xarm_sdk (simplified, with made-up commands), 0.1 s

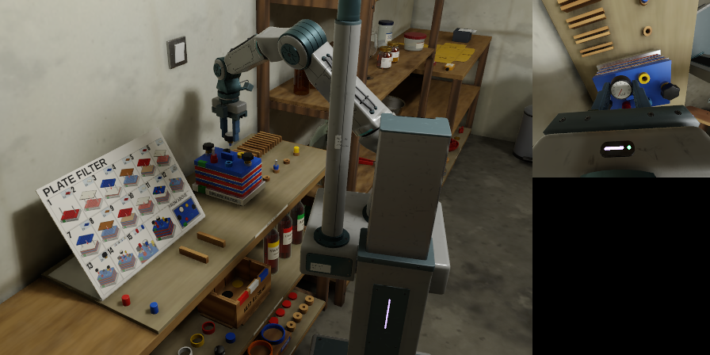R 313 530 188, 1 1 -100, -43 -90 -1, 38. Base. Camera -1087 78 833, 85 20 -48, 23 -97 0
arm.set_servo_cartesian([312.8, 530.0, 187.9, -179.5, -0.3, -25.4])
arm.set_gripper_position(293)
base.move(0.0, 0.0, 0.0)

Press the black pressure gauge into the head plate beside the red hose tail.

arm.set_servo_cartesian([302.2, 539.1, 186.1, -179.6, -0.3, -30.6])
arm.set_gripper_position(216)
base.move(-0.1, 0.0, 0.0)
